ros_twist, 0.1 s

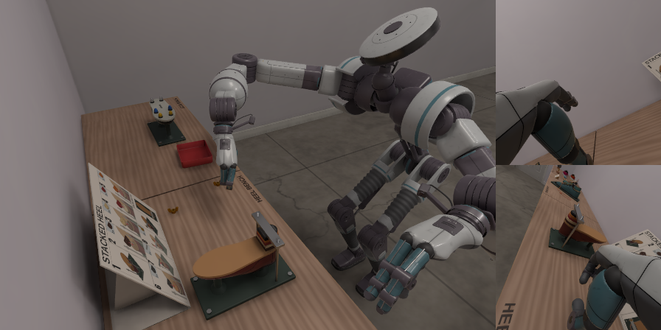R 770 -53 120, 5 0 -100, 47 88 3, 19, tips 24 31 133, 25 85 135, 9 55 92. L 743 562 280, 62 9 -78, -77 -11 -62, 119, tips 21 14 152, 30 -130 154, 6 -130 154. Base. Camera 1097 730 761, -38 -74 -56, -88 47 -3

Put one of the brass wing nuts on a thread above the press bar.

right_twist: {linear: {x: -0.018, y: -0.233, z: -0.093}, angular: {x: -0.06, y: -0.04, z: 0.97}}
right_gripper: {position: 0.019}
right_thumb: {thumb_x: 0.000, thumb_y: 0.000, thumb_z: 0.000}
right_index: {index_x: 0.000, index_y: 0.000, index_z: 0.000}
right_middle: {middle_x: 0.000, middle_y: 0.000, middle_z: 0.000}
left_twist: {linear: {x: 0.000, y: 0.000, z: 0.000}, angular: {x: 0.00, y: 0.00, z: 0.00}}
left_gripper: {position: 0.119}
left_thumb: {thumb_x: 0.000, thumb_y: 0.000, thumb_z: 0.000}
left_index: {index_x: 0.000, index_y: 0.000, index_z: 0.000}
left_middle: {middle_x: 0.000, middle_y: 0.000, middle_z: 0.000}
cmd_vel: {linear: {x: 0.000, y: 0.000}, angular: {z: 0.00}}
